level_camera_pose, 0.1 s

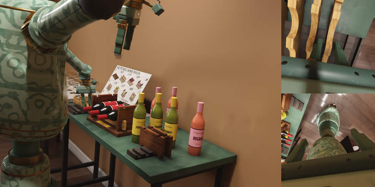R -50 44 882, -13 99 9, -16 7 -99, 110. L -288 452 1701, 16 96 -23, -82 0 -57, 30. Base. Camera 495, 2 20 98, 100 -9 0
R487511470487599509484507401110 L428613675516596477418500443030 B500500500

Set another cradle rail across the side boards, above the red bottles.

hold
